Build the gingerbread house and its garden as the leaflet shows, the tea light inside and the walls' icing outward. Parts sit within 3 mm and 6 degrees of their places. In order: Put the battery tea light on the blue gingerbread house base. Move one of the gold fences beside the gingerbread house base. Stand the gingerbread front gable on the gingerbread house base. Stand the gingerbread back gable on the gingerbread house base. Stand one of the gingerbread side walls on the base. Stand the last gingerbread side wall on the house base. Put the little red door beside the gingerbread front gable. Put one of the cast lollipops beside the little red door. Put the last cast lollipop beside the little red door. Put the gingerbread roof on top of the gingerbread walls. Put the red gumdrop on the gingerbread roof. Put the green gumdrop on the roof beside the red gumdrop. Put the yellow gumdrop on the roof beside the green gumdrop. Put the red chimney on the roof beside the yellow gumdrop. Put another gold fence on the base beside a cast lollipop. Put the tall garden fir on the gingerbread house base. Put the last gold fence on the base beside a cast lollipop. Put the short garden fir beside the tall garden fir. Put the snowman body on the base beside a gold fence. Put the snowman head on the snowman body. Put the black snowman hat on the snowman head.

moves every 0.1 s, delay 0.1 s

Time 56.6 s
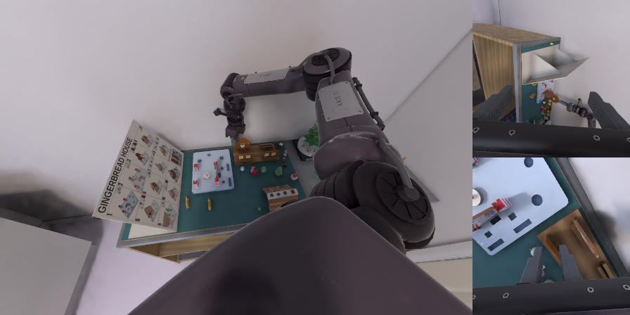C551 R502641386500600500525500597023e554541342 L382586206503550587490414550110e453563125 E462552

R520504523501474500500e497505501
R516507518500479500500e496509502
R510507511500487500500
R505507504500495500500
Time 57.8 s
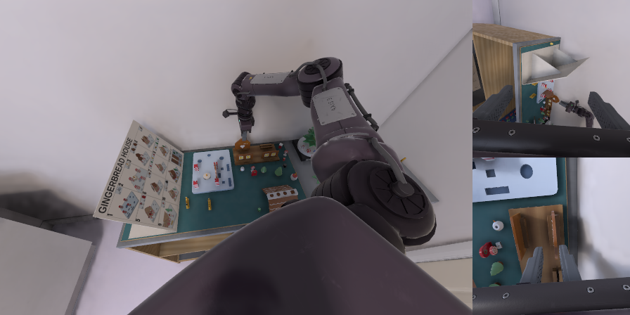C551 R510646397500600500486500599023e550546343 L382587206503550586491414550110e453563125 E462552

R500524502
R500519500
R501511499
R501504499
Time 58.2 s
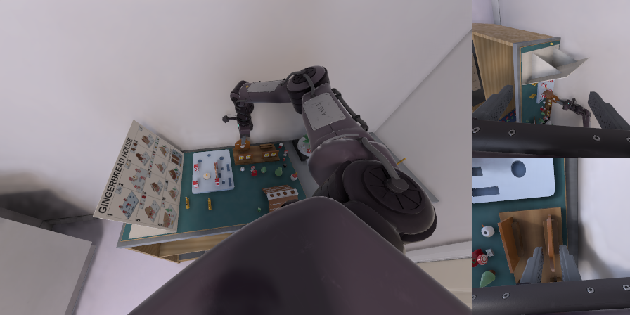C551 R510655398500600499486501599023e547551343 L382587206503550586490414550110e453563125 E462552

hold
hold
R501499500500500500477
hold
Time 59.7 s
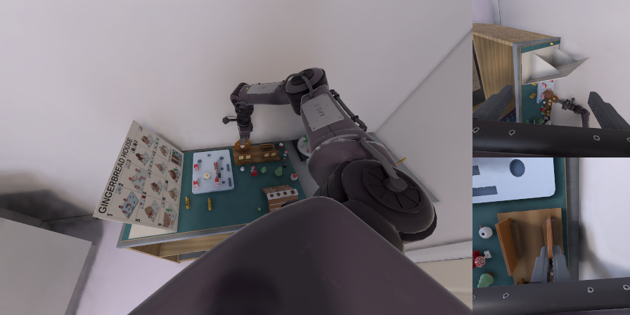C551 R509656398500600500486500599004e547551343 L382587206503550586491414550110e453563125 E462552

hold
R501492499
R501482499
R500469499500501500500
R499459497500502500500
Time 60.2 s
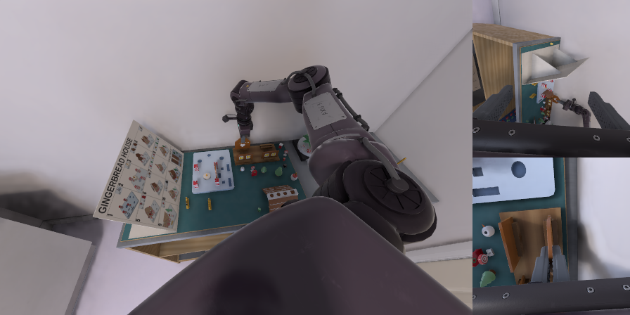C551 R510650398500600500487500599004e549547342 L382587206503550586491414550110e453563125 E462552

R492457492500507500500
R484462485500513500500
R475470478500520500500
R467476472500525500500
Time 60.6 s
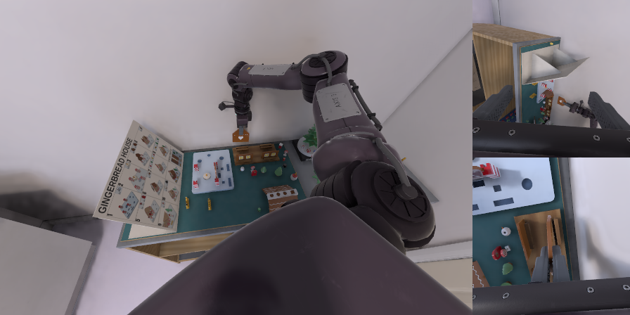C551 R504633394500600501502500600004e553540342 L382587206503550587491414550110e453563125 E462552

R464479470500527500500e488490500
R463480469499529500500e482483499
R463481468499530500500e480481498
R463482469500529500500e477484498
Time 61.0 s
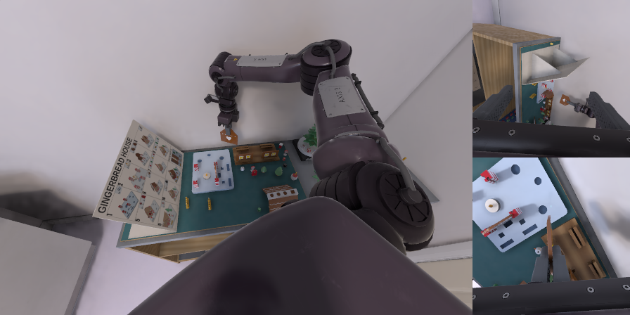C551 R488623380500600500543500590004e547533341 L382586206503550586491414550110e453563125 E462552

R464484469500529500500e476485497
R464487469500530500500e474487496
R464495470500530500500e472492496
R465505470500529501500e470499497
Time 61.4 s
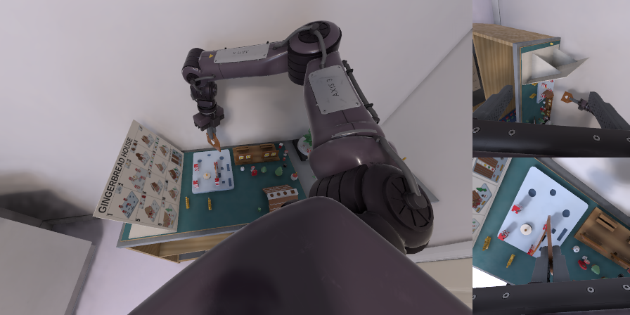C551 R471617367501600500578499562004e536528340 L382586206503550587490414550110e453563125 E462552

R466515471500528501500e470508498
R468523473500526501500
R474527478500521500500
R481529483500516500500
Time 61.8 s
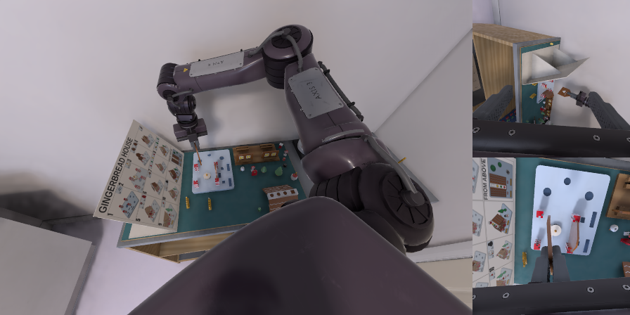C551 R456626354500600500597499526004e523534339 L382587206503550587490414550110e453563125 E462552

R490529490500510501500
R498527496500504501500
R501521499
R502514500
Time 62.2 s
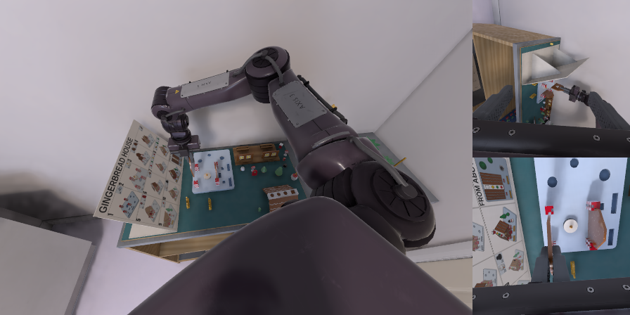C551 R452637351501600500599499513004e520540339 L383587206503550587490414550110e454564125 E462552

hold
R501501499
hold
hold
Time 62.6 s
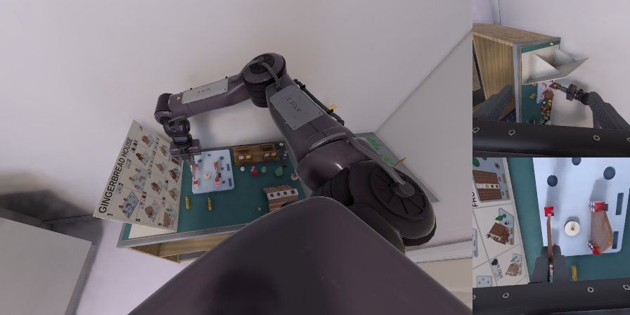C551 R452641351500600500599500514004e519542339 L382587206503550587490414550110e453563125 E462552

hold
hold
R503499501
hold
hold
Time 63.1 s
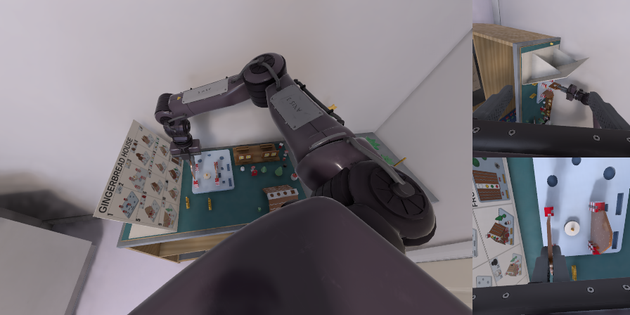C551 R452641351500600500599500514004e519542339 L382587206503550587490414550110e453563125 E462552

hold
R501500500
R501502500
R502504499
R502504499
R502504500
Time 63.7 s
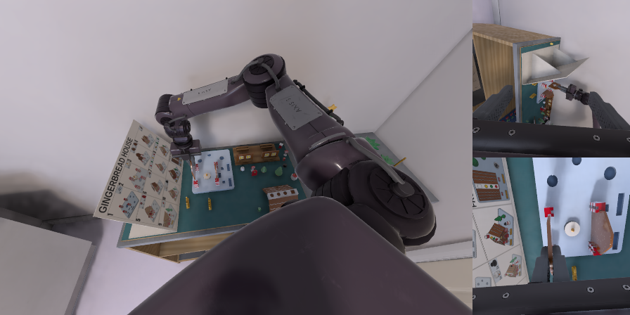C551 R452642351500600500599500514004e519543339 L382587206503550587490414550110e453563125 E462552

R502504500
R502505500
R501505500
R501505500
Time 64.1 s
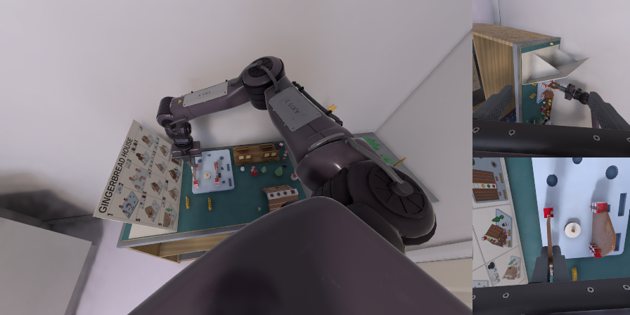C551 R452645351500600500599500514004e518544339 L382587206503550587490414550110e453563125 E462552

R501504500
R502504500
R502505500
R502505500
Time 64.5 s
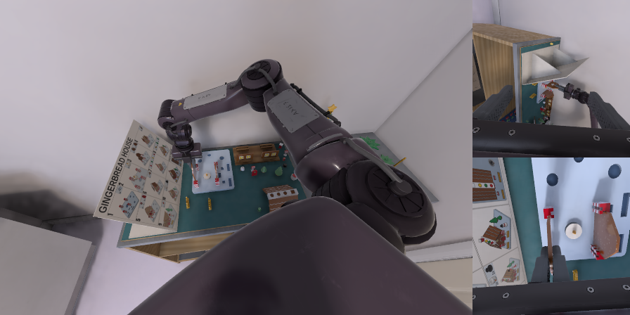C551 R452647351500600500599500514004e518546339 L382587206503550587490414550110e453564125 E462552

R501504500
R501504500
R502505500
R502505500
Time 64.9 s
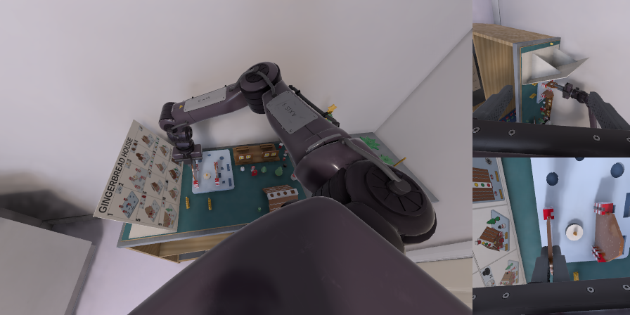C551 R452649351500600500599500514004e517547339 L382587206503550587490414550110e453563125 E462552

R502504500
R501504500
R501505500
R501505500
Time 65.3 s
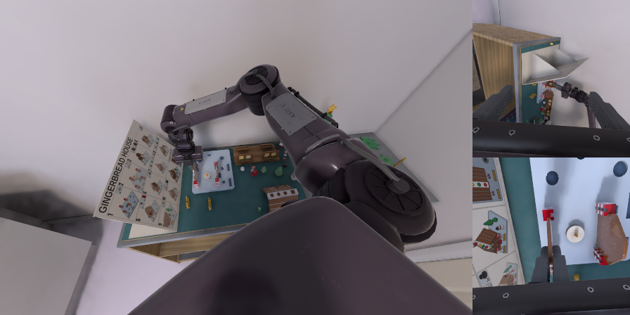C551 R452651351500600500599500514004e517548339 L382587206503550587490414550110e453564125 E462552

R502505500
R502504500
R502504500
R502504500
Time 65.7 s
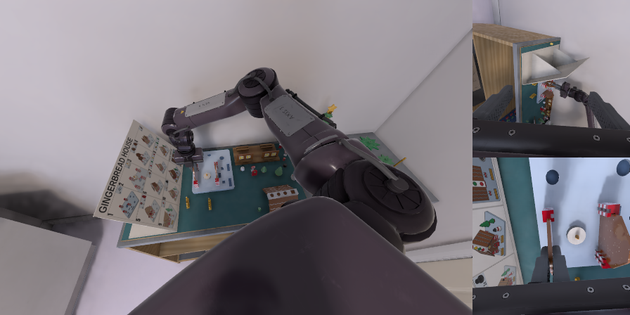C551 R452654351500600500599500514004e517550338 L382587206503550587490414550110e453563125 E462552

R501504500
hold
hold
R502500500
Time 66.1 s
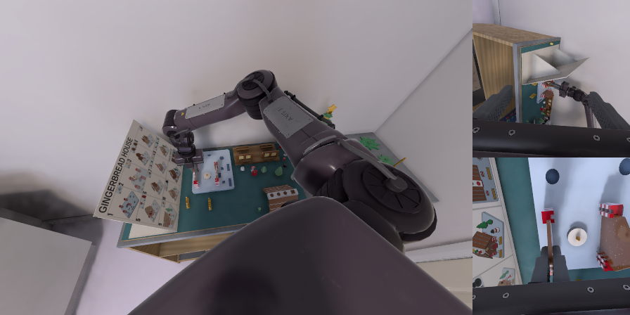C551 R452655351500600500599500514004e516550338 L382587206503550587490414550110e453564125 E462552

hold
hold
R501500500500500500510
R501500500500500500509
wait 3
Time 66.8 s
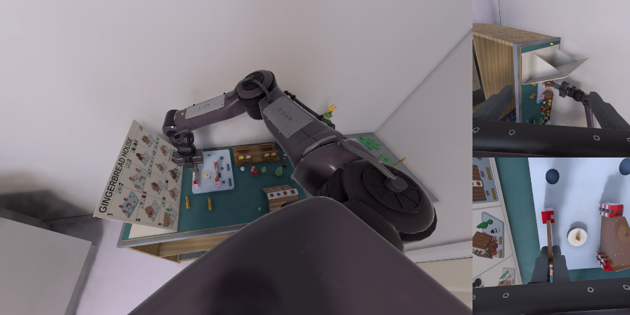C551 R452655351500600500599500514004e516551338 L382587206503550587490414550110e453564125 E462552

hold
R502495499
R502487499e500490502
R503475500
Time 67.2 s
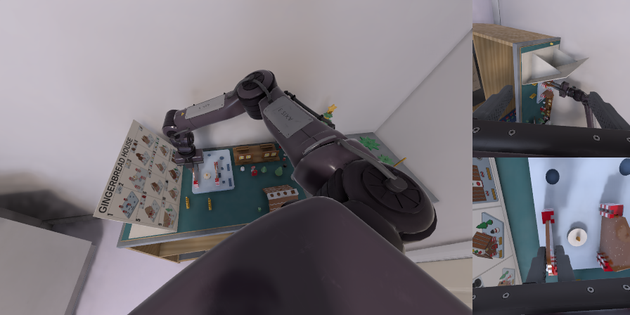C551 R452654351500600500599500514013e517548338 L382587206504550587490414550110e453564125 E462552

R506464502500498501500
R515465504500494500500
R527474508500488500500
R539485513500482500510
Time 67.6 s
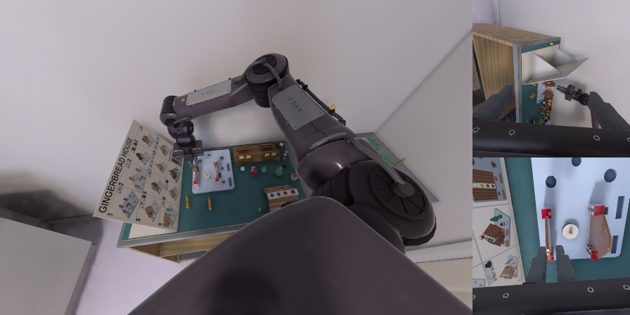C551 R456640352500600500598500521013e526540341 L382586206504550587490414550110e453563125 E462552

R548494517499478500500
R553500518499476500500
R553502518500476500500
R552503517500476500500
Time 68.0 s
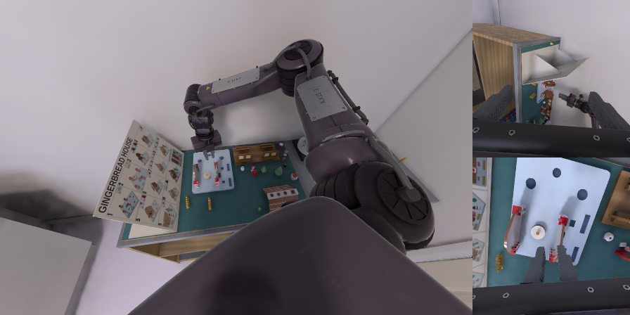C551 R477638360500600500585501552023e544536342 L382586206503550587491414550110e453563125 E462552

R552505517500475500500e540504497
R552506517500476500500e542510495
R553508517500476499500e539510493
R553508517500475500500e536512491
